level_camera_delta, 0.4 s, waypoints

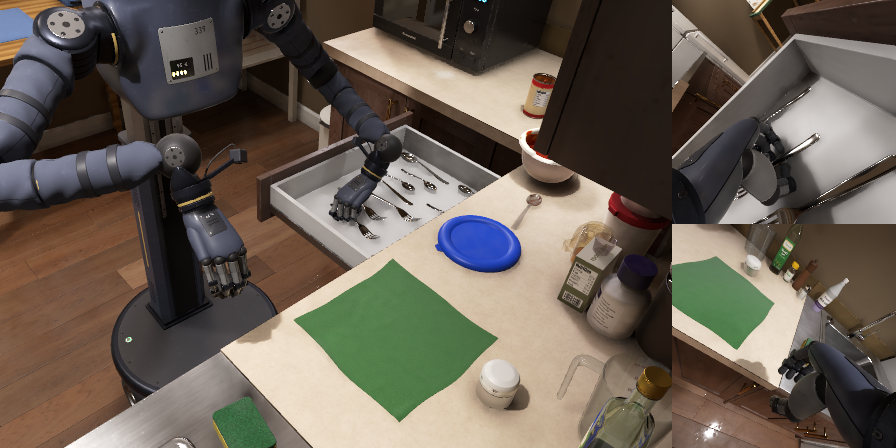R -134 718 719, 0 100 0, 66 0 -76, 34, tips 15 22 125, 21 71 126, 4 71 125, -12 72 122, -27 74 109. L 96 984 1232, 0 100 0, 80 0 60, 7, tips 17 -31 106, 18 -63 108, 6 -43 74, -10 -40 66, -22 -39 60. Base. Camera 1741, 4 63 77, 100 -7 0

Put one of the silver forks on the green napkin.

R500500500500500500499t500500500i500500500m500500500r500499500l500500500 L500501501500500500494t500496500i500507500m500500500r500500499l500500500 B500500500
